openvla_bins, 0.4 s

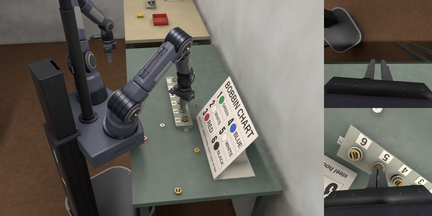R 114 -9 1711, 0 76 65, -72 -45 52, 3. L -309 -289 1877, 0 76 65, -2 -65 76, 15. Base. Camera 1155, 0 -76 -65

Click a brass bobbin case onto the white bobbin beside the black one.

128 124 125 128 128 128 35 128 128 128 128 128 128 35 128 128 128
